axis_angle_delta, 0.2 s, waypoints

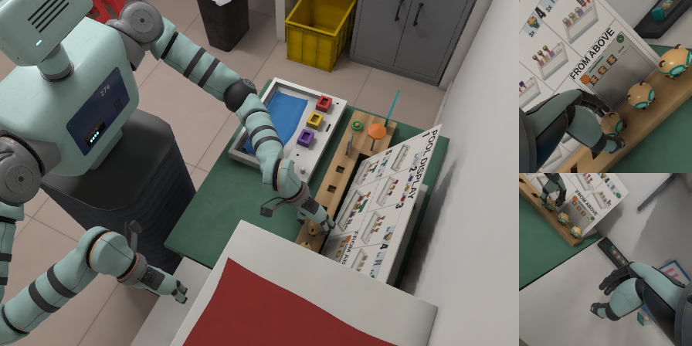R 424 -264 151, 0 0 -100, 100 0 0, 24, tips 12 21 104, 18 58 105, 4 58 105. L 631 43 54, 0 0 -100, -100 -1 0, 48, tips 13 -9 104, 18 -69 105, 3 -70 106. Base. Camera 755 -372 1056, -27 43 -86, 90 44 -6

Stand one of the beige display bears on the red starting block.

right position: 0.0 0.0 0.0; rotation: -0.58 -0.81 0.07 0.1; gripper: 2.5; thumb: 0.1 -0.1 0.0; index: 0.0 0.0 0.0; middle: 0.0 0.0 0.1
left position: -0.1 0.0 -0.2; gripper: 4.8; thumb: 0.0 0.1 0.0; index: 0.0 0.0 0.0; middle: 0.0 -0.1 0.0
base: 0.0 0.0 0.0
